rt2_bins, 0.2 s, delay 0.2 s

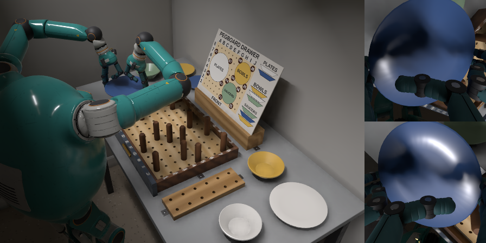R 471 17 159, -8 39 -92, 18 -90 -40, 41, tips 0 24 113, 12 81 143, -12 83 142. L 459 69 156, 7 -39 -92, 19 -90 40, 40, tips 0 -24 114, 12 -83 143, -12 -81 144. Base. Camera -550 -864 974, 67 40 -62, 50 -87 -2

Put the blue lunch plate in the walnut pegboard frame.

0 125 99 135 127 129 141 203 128 128 128 128 128 128 128 128 128 123 98 134 128 128 141 205 128 128 128 128 128 128 128 128 128 128 128 128
